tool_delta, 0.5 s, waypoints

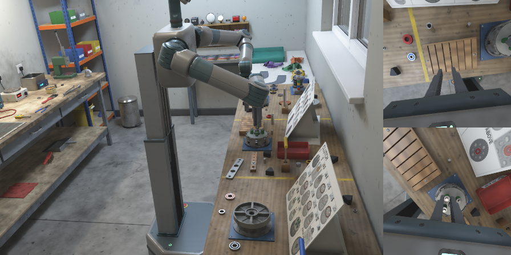R 289 842 1900, 0 100 0, 59 0 -80, 19. L 261 825 2123, 0 100 0, -19 0 -98, 29. Base. Camera 953, -4 40 92, 100 10 0

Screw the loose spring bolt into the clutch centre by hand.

R500499499501500358500 L500500500 B500500500
